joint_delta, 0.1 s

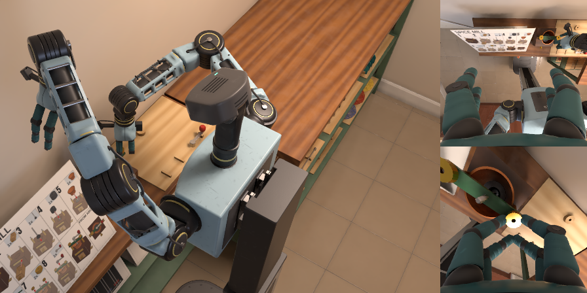R joints 104 32 -107 107 98 -77 125, 433 -83 167, 0 0 -100, 61 -79 0, 18, tips 18 -17 131, 19 17 131, -19 5 127, -19 -6 127. L joints 170 24 -138 71 -27 115 -61, 376 212 583, 0 0 -100, 0 -100 0, 112, tips 19 66 131, 19 -66 131, -19 -66 131, -19 66 131. Torso joints 774. Base. Camera -318 835 1572, 27 -59 -76, -85 -51 9

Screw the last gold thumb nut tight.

R505483497499505503834485t500511496i500482493m500493496r500507496 B500500500
